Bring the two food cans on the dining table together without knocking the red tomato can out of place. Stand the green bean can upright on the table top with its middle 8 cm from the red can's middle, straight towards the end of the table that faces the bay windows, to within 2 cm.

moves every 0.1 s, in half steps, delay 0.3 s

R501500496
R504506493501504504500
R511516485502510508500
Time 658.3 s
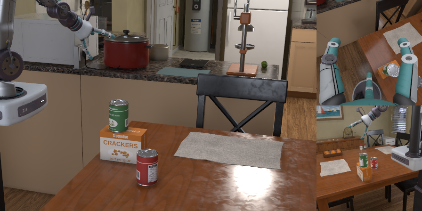C517 R442576698554559560544541420119t500431623i559534623m441534623e380509628

R519530477503516512500
R526540469504522518500
R528548463506526519500
R530550460507528521500
R529552458507530521500
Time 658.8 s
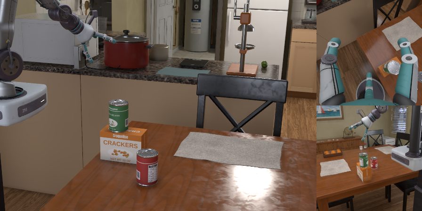C517 R444580695555562557535545418119t500431623i559534623m441534623e381509629

R529552458507530521500
R529552456507530521500
R527550457507530521500
R524550455506530519500
R524550455506530519500
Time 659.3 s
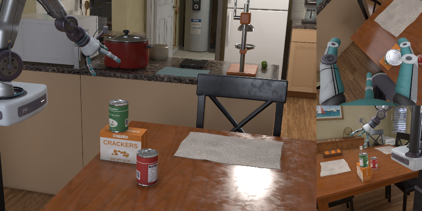C517 R451594686556569547504554416119t500431623i559534623m441534623e388511634

R523548458506530517500
R520542462506526515500
R515532468505520511500
R510524473504516509500
R506516480501510506500
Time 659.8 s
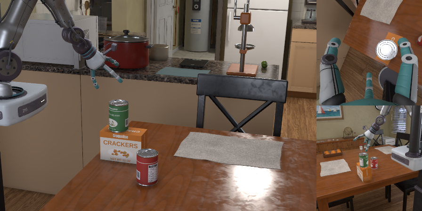C517 R456607676555575536473557422119t500431623i559534623m441534623e398515637

R506508488501506504500
hold
R501500496
hold
hold
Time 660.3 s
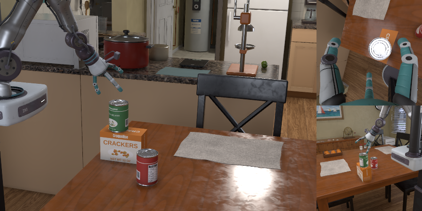C517 R458612672554578532461557427119t500431623i559534623m441534623e403517638

hold
hold
R501498494
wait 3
R502520491500502500500t500505500i496498500m504498500
R506546488
R512570491500502500500i496498500m504498500
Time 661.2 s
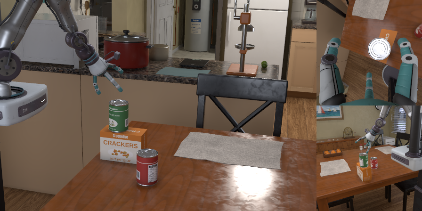C517 R458611672554578532461557427119t500431623i559534623m441534623e403517638

R518584496500502500500t500503500i497498500m503498500
R518584500t500503500i497498500m503498500
R515574503t500502500i499500500m501500500
R511556504t500506502i491495502m509495502
R508542500t500501500i499500500m501500500
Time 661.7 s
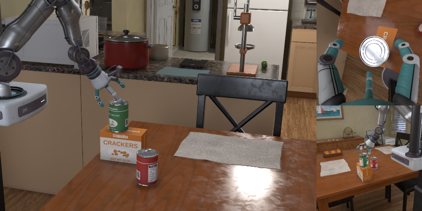C517 R461627671554578531460556428111t500438623i554531624m446531624e413525643

R506526499t500506501i491495501m509495501
R504516499t500498499i503502499m497502499
Rt500505500i493496500m507496500
Rt500497499i505503499m495503499
hold
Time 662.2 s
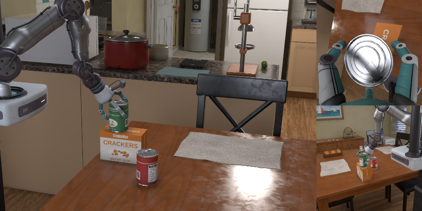C517 R463639672554578531460556428097t500443624i547527625m453527625e423537649

hold
R500498502t500506499i498499499m502499499
R501500506502498500500i497499499m503499499
R501500504t500507500
Ri496498500m504498500
